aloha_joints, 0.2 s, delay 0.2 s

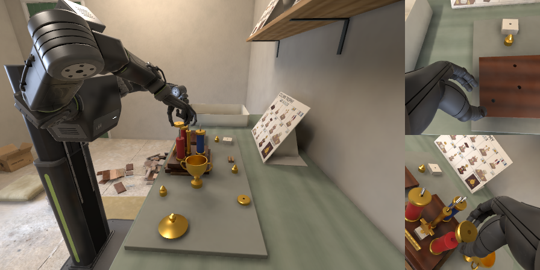R joints 125 33 -109 128 76 -67 85, 435 -35 216, 1 -1 -100, 97 25 0, 35, tips 13 13 105, 20 61 106, 5 61 105, -9 35 47, -18 35 43. L joints 117 93 -124 120 84 -59 65, 418 345 89, -15 -53 -84, -84 -38 39, 36, tips 13 -15 105, 20 -64 105, 5 -64 105, -8 -33 55, -18 -33 50. Torso joints 672. Base. Camera 567 -709 440, -6 93 -37, 100 6 0
[2.034, 1.626, -2.158, 2.097, 1.473, -1.027, 1.129, 0.45, 0.013, -0.015, 0.105, 0.020, -0.064, 0.105, 0.005, -0.064, 0.105, -0.008, -0.033, 0.055, -0.018, -0.033, 0.050, 2.186, 0.574, -1.903, 2.235, 1.320, -1.166, 1.491, 0.44, 0.013, 0.013, 0.105, 0.020, 0.061, 0.106, 0.005, 0.061, 0.105, -0.009, 0.035, 0.047, -0.018, 0.035, 0.043, 0.672, 0.000, 0.000, 0.000]

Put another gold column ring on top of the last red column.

[2.030, 1.632, -2.157, 2.091, 1.471, -1.026, 1.135, 0.45, 0.013, -0.015, 0.105, 0.019, -0.064, 0.105, 0.005, -0.064, 0.104, -0.008, -0.034, 0.055, -0.018, -0.033, 0.051, 2.186, 0.573, -1.902, 2.234, 1.321, -1.165, 1.490, 0.25, 0.013, 0.026, 0.103, 0.019, 0.054, 0.105, 0.005, 0.056, 0.104, -0.009, 0.035, 0.047, -0.018, 0.035, 0.043, 0.672, 0.000, 0.000, 0.000]
